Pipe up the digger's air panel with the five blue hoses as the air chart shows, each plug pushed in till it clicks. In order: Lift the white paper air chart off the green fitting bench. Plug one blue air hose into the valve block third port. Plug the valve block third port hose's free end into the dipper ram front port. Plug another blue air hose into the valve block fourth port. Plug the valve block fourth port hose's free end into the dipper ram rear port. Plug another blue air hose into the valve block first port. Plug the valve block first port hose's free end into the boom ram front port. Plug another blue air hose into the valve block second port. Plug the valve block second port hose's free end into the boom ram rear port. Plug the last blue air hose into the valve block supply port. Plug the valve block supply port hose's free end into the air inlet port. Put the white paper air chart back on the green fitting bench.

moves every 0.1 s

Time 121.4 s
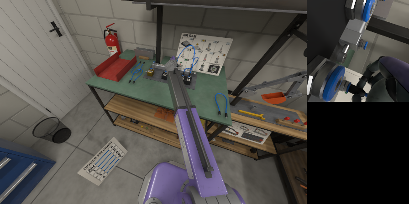C550 R555622471579540547449499586000t517535605i519560604m507533570r492529564l482531556e535601399 E520550

Rt500499499i500500499r500499500l501500500
Ri500501500
Rt499495500i499504500m500500501l500500501
Rt499491499i498509501m500501508r500500503l500499505
Rm500502509r499502507l500500509
Rt500498499i499504500m500501506r499502507l500500506
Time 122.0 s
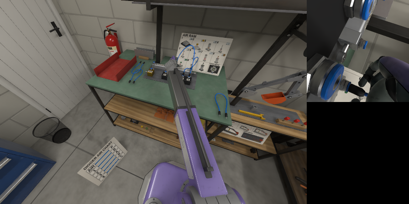C550 R555622471579540547449499586010t517526604i517568605m507533576r492528569l483530561e535601399 E520550

Rm500501507r499501505l500500506
Rt501502500i500499500m499502507r500501503l500502507
Rm499502507r500501503
Rm500501503r500501503l500502504
Rm500501502r500501502
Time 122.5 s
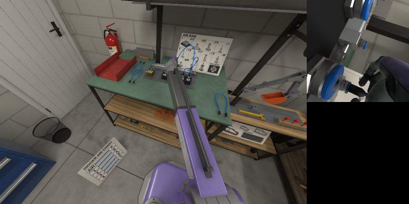C550 R555622471579540547449499586009t518527604i517568605m506535585r492531577l482532569e535601399 E520550

Rl500500502
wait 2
R499498498r499500500
R496497497m500500501
R492495494
R487493491
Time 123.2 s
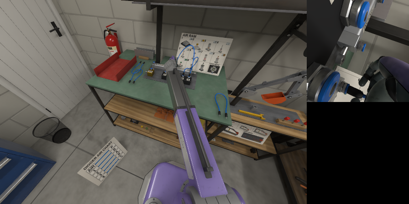C550 R553621470579540547449499586009t518528604i517568605m506536587r491531578l481532571e533600398 E520550

R481489488
R476484485
R473480483
R470477482
R470475482
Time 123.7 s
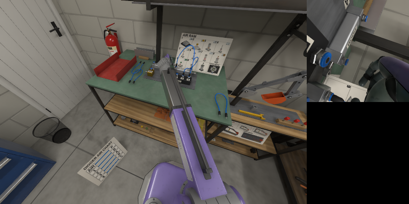C550 R540613462579540547449499586009t518528604i517568605m506536587r491531578l481532571e522593390 E520550

R472477483
R478481486
R485487490
R492492494
hold
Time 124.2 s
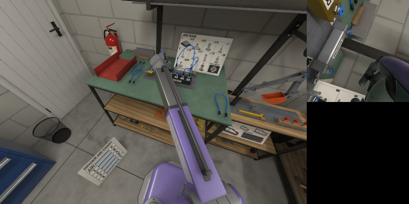C550 R528610452579540546450499587009t518528604i517568605m506536587r491531578l481532571e510592381 E520550

hold
hold
R501498499
R501494499e500495500
R501489499e500490500
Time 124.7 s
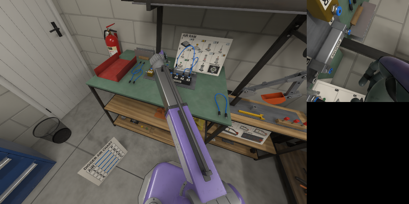C550 R528604451580540545451499587009t518528604i517568605m506536587r491531578l481532571e509586381 E520550

R501484499e500485501
R501480499e500481500
R501476499e499477501
R500472499e499474501
R500471499e499472500
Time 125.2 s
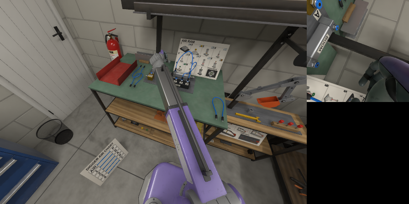C550 R528604452580540545451499587009t518528604i517568605m506536587r491531578l481532571e509587382 E520550

R501473499e499475500
R501479499e499480500
R501481499e500482500
R501479499e499480500
R501477498e499479500
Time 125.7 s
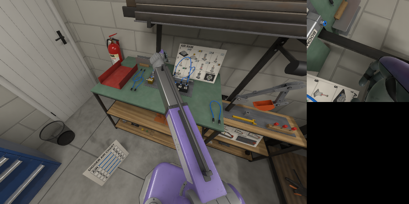C551 R530604450580540544452499588009t518528604i517568605m506536587r491531578l481532571e511587380 E520550

R500476498e499478500
R500477499e499478500
R501479499e500480501
R501477499e500478500
R501477499e500478500
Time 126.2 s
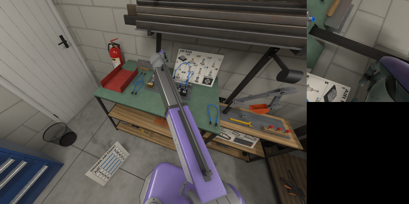C550 R534602453580540545451499587009t518528604i517568605m506536587r491531578l481532571e515585383 E520550

R501478499e499479500
R501478499e499479500
R501476498e499478500
R500476498e499478500
R500477499e499478500
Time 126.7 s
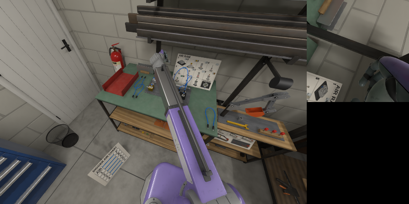C549 R529599459580540546450499587009t518528604i517568605m506536587r491531578l481532571e511582388 E520550

R501479499e499481501
R501483499e500483500
R501487499e500487500
R501492498
hold
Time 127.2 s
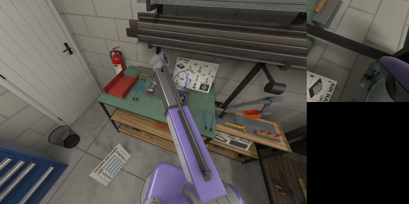C550 R529606452579540546450499587009t518528604i517568605m506536587r491531578l481532571e511588382 E520550

hold
hold
hold
R505501495499501500500
R511506490497501500500
R520514483494502501500
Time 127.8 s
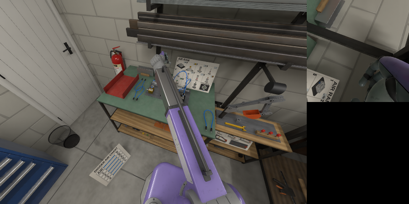C550 R531607450580541545451501587009t518528604i517568605m506536587r491531578l481532571e513588381 E520550

R527520476492504501500
R533525469491505501500
R536528464489505501500
R535529461488504501500
R534529459487504502500
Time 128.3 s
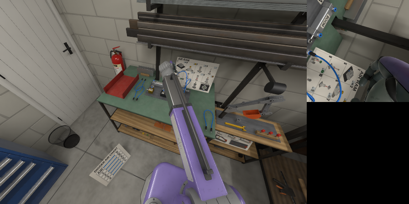C550 R548622434582548531457516589009t518528604i517568605m506536587r491531578l481532571e526594370 E520550

R532528457487504503500
R531528456487504503500
R530528457487504503500
R530528459487503503500
R533529462487502504500
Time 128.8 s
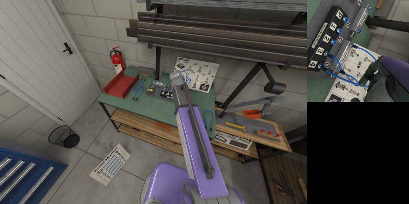C551 R566643409581557513462535586009t518528604i517568605m506536587r491531578l481532571e540605356 E520550

R538531465486502505500
R541531468486501507500
R542532470487500508500
R542532469488499508500
R541531466488498509500
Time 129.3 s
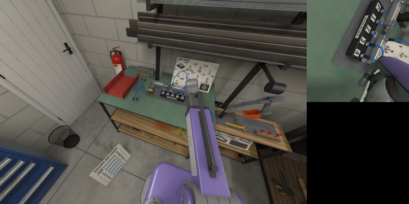C550 R587656393574568498456550574009t518528604i517568605m506536587r491531578l481532571e562609351 E520550

R539530463489498511500
R538530461490497512500
R536530459492497514500
R533528457494496515500
R531527456495495517500
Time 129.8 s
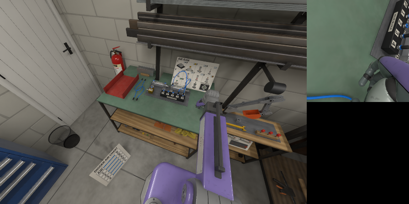C550 R606674372556582490439549562009t518528604i517568605m506536587r491531578l481532571e588618338 E520550

R529525457496494520500
R527521464496491525500
R526518470496489529500
R525512479498488529500
R522507486499488527500
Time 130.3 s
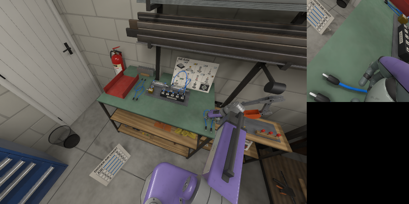C551 R619690352515598492414517547009t518528604i517568605m506536587r491531578l481532571e621634327 E520550

R516503492500491520500
R511501495501495513500
R505500497500497507500
hold
hold
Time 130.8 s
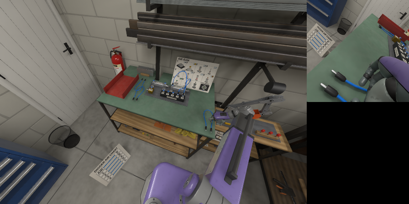C551 R623691349494600493408497538009t518528604i517568605m506536587r491531578l481532571e636639328 E520550

hold
hold
hold
R499499500
hold
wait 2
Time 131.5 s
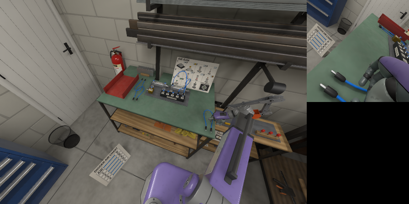C551 R622691349494600493408497538009t518528604i517568605m506536587r491531578l481532571e635639328 E520550

R499503496500501500500
R497507492499501500500
R495512487498502501500
R493516483497502501500
R494517485497501501500
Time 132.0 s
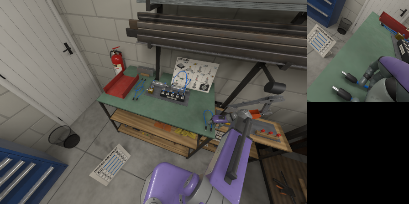C551 R620698343493599489409497541009t518528604i517568605m506536587r491531578l481532571e634644324 E520550

R496516489497501501500
R498514494497501502500
R499512498496500502500
R500508500
R500505500498500500500
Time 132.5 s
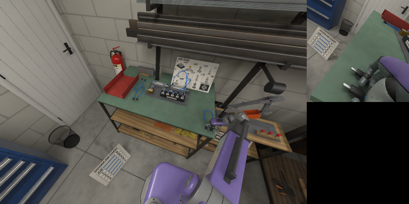C550 R619699344490598484409497540009t518528604i517568605m506536587r491531578l481532571e634646326 E520550

hold
hold
Rt500501500i500499500
Rt500505501i501495500
hold
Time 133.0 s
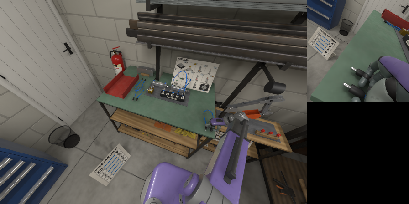C551 R619704341490598483409498542006t518530604i518565605m506536587r491531578l481532571e634651324 E520550

Ri501495500
Rt500502500i501495499
Ri501495499
Rt499502500i500495499
Ri499500500
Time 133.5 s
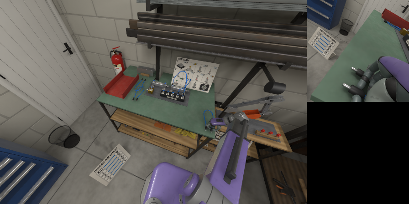C551 R619704341490598483409498542000t518533604i519559604m506536587r491531578l481532571e634651324 E520550

Rt500506497i501494496m500500498r500499498l501500499
R499501500t501513493i503487491m500498496r501499496l502499497
Rt502518490i504481486m500498496l502499496
Rm500498496r500499496l502500496
Rt502519489i504481486m500498496r500499496l502500496
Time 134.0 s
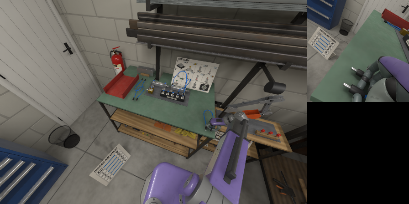C551 R619704341490598483409498542000t518535604i520557603m506534582r492530574l483531566e634651324 E520550

Ri504482487m500499496r500499496l501500496
Rt503519487m500499496r500499496l501499496
R500499500m500499496r500499496l501499496
R500498500501500500500m500499496r500499496l501500496
R500495499502500500500t502517488i504484488m500499496r500499496
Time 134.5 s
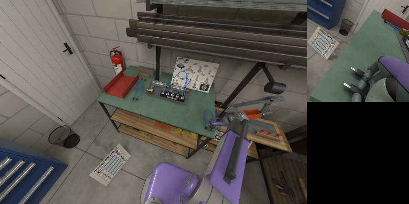C551 R619704341490598484409498542000t518536604i519557603m507532575r492528568l484530559e633650324 E520550

R500488500504500499500t501513491i503487492m500499496r500499496l500500498
R499482501505500498500t501508494i502491495m500499496r500500496l500500498
R498475504506499496500t500508494m500500497
R497468507508498495500l500501499
R496461510509497494500m500501498r500501498
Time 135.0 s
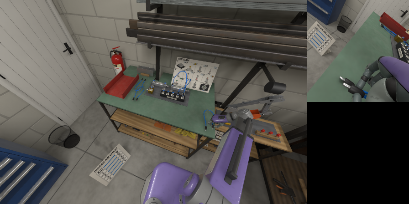C551 R618691344497600496408499540000t518536604i520558604m507532571r492528565l483531556e630640321 E520550

R494456513510497493500t501509493i501489493
R490452517511496493500t501511492i501487492l501500501
R488449519512495492500t501513491i502486491
R486447520512495492500t502515489i503484489
R483448519511495492500t502517487i502482487
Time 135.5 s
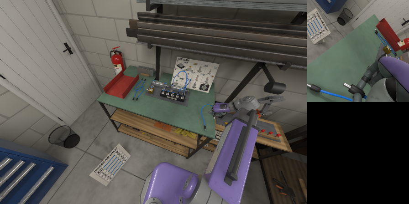C551 R613664355511598516406505533000t518536604i519558604m507532569r492529564l483531556e620617322 E520550

R481446519512494492500t503519486i504481486
R480446519512494492500
R480448519512494492500
R479448519512494493500
R478449520512494493500
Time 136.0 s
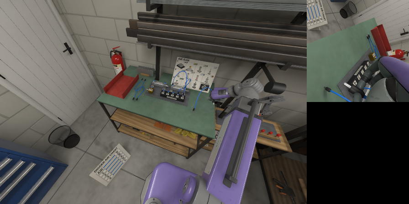C551 R602635366523590538404514524000t518536604i519558604m507532569r492529564l483531556e607594323 E520550

R478450521512494493500
R478450522512495494500
R477450522513495495500
R476450521513495495500
R475449520512494495500
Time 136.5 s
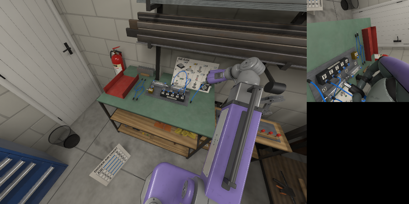C551 R590607379528576559404521518000t518536604i519558604m507532569r492529564l483531556e594574326 E520550

R474449518512494495500
R474450515513495496500
R474450512512495496500
R474451510511495496500
R476456508511496497500
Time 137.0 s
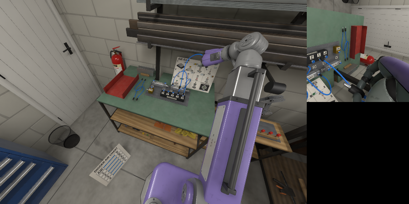C551 R576580387527560575404526514000t518536604i519558604m507532569r492529564l483531556e582556328 E520550

R479463505510496498500
R483470503507497499500
R487476502506498499500
R492483501504498499500
R496490500503499500500
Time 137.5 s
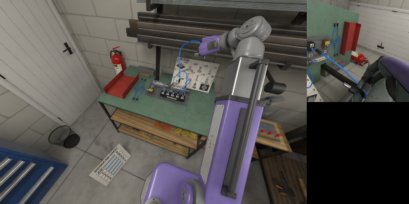C551 R568567389525551582404527513000t518536604i519558604m507532569r492529564l483531556e576547327 E520550

R498495500502499500500
Rt502517486i503483488
Rt501513490i502487492r499500498l500500499
Rt501508493i501491495
Rl500500501
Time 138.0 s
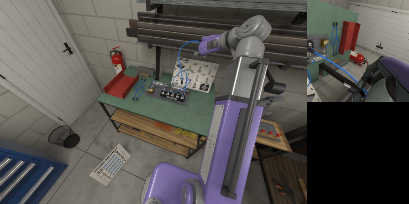C551 R567566389525550583404527513000t518537604i519559605m507532569r492529563l483531555e576546327 E520550

Rr500500499
R501499498
R502499498
hold
hold
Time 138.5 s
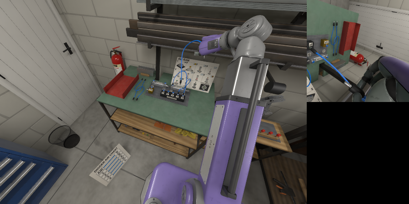C551 R568566389525550583404527513000t518537603i519559605m507532569r492529563l483531556e576546327 E520550

hold
hold
hold
B500505500
B500517500
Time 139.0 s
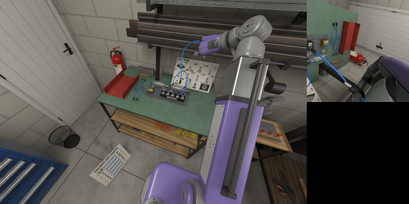C551 R567566389525550583404526512000t518537603i519559605m507532569r492529563l483531556e575546327 E520550

B500532500
B500544500
B500553500
B501557500
B501555500
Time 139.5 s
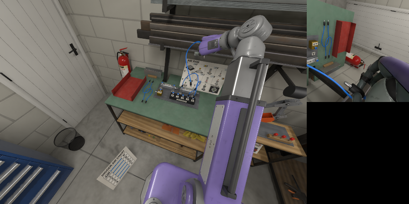C550 R568562390525550583405527513000t518537603i519559605m507532569r492529563l483531556e578542327 E520550

B500550500
B500541500
B500527500
B500513500
hold
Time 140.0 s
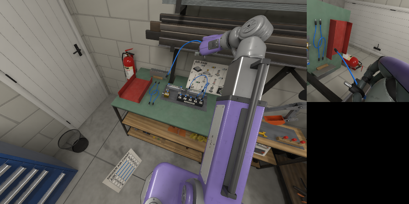C550 R567558389525550583405527513000t518537603i519559605m507532569r492529563l483531556e575539327 E520550

hold
hold
hold
hold
hold
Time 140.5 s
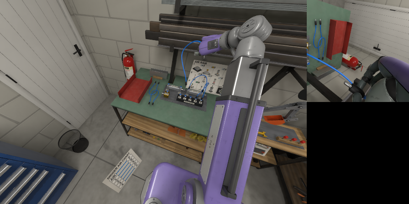C550 R566559390525550583404527513000t518537603i519559605m507532569r492529563l483531556e574539328 E520550

Rt500507495
hold
hold
hold
hold
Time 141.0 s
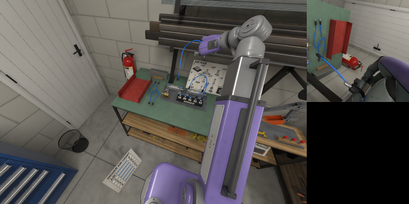C550 R566559390525550583404527513000t518536604i519559605m507532569r492529563l483531556e573539328 E520550

hold
hold
hold
hold
hold
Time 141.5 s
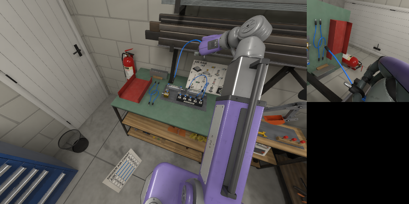C550 R566559390525550583404527513000t518536604i519559605m507532569r492529563l483531556e573539328 E520550

hold
hold
hold
hold
hold
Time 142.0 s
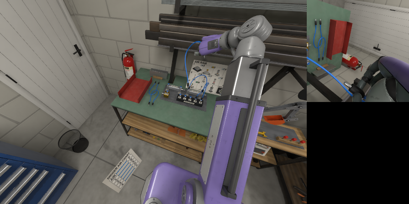C550 R566559390525550583404527513000t518536604i519559605m507532569r492529563l483531556e573539328 E520550

hold
hold
hold
hold
hold
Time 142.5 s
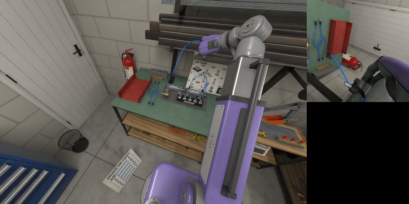C550 R566559390525550583404527513000t518536604i519559605m507532569r492529563l483531556e573539328 E520550

hold
hold
hold
hold
hold
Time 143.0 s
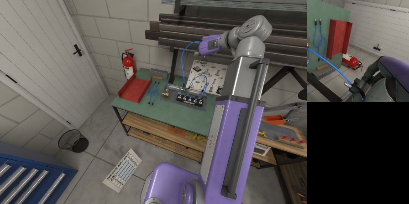C550 R566559390525550583404527513000t518536604i519559605m507532569r492529563l483531556e573539328 E520550

hold
hold
hold
hold
Rt499507495i502489494
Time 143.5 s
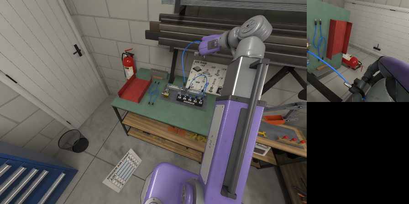C550 R566559390525550583404527513000t518536604i519559605m507532569r492529563l483531556e573539328 E520550

hold
hold
hold
hold
hold
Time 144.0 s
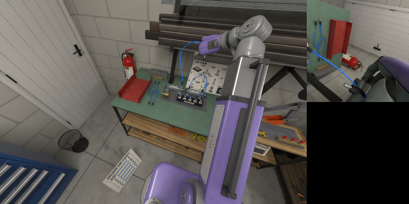C550 R566559390525550583404527513000t516536604i519559605m507532569r492529563l483531556e573539328 E520550

hold
hold
hold
hold
hold
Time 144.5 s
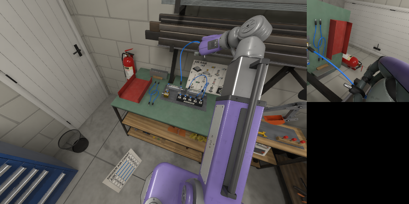C550 R566559390525550583404527513000t516536604i519559605m507532569r492529563l483531556e573539328 E520550

hold
hold
hold
hold
hold
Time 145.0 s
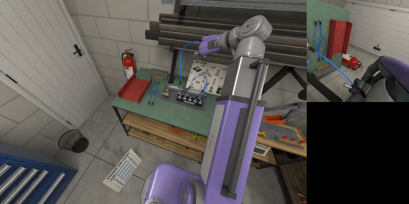C550 R566559390525550583404527513000t516536604i519559605m507532569r492529563l483531556e573539328 E520550

hold
hold
hold
Rt501508495
hold
